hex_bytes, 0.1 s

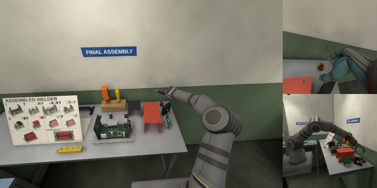R 161 584 647, -31 93 21, 52 -2 85, 50, tips 13 8 105, 18 71 106, 3 71 105. Base. Camera 713, 0 64 77, 100 0 0

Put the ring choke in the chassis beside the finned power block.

7EB87B8C17DB80285A5FC800800800800800800800800800800800800
